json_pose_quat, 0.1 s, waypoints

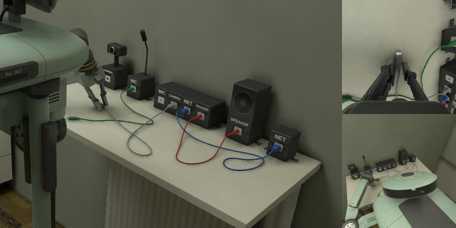R 593 87 23, 35 -16 -92, 84 -38 39, 17. Base. Camera -524 -810 592, 81 44 -38, 52 -85 11
{"arm": {"position": [0.593, 0.087, 0.023], "rotation": [0.165, 0.824, 0.531, 0.106], "gripper": 0.017}, "base": [0.000, 0.000, 0.000]}

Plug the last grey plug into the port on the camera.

{"arm": {"position": [0.597, 0.085, 0.019], "rotation": [0.130, 0.830, 0.535, 0.085]}, "base": [0.001, 0.000, 0.000]}
